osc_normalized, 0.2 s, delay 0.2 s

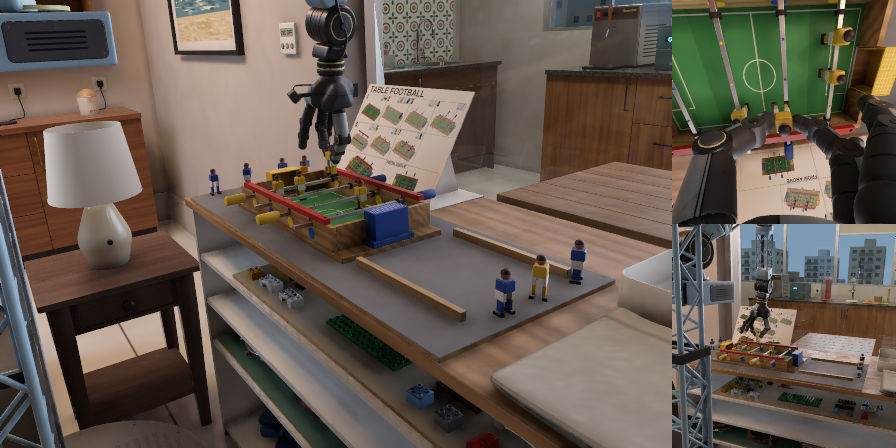R 645 34 158, 1 13 -99, 5 99 13, 15, tips 0 -21 175, 30 95 176, 0 17 177, -30 100 175. Base. Camera 53 -1098 420, 44 84 -32, 88 -48 -6

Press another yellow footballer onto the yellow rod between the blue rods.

[-0.050, -0.131, -0.073, 0.001, -0.001, -0.009, 0.99, 0.000, 0.000, 0.000, 0.000, 0.000, 0.000, 0.000, 0.000, 0.000, 0.000, 0.000, 0.000, 0.000, 0.000, 0.000]
